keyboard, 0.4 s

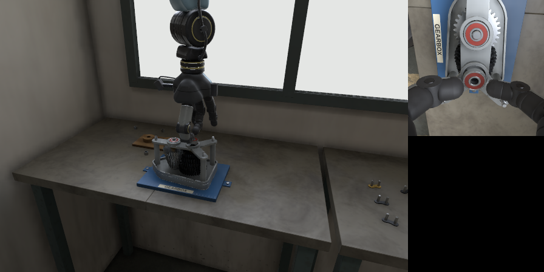R -27 326 682, 0 100 -1, 29 1 96, 25, tips 0 -26 158, 30 109 168, 0 22 161, -30 111 167. Camera 463, 0 43 90, 100 -1 0

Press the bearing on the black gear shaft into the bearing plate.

> x12 thumb 0 1 0 middle 0 -2 -1
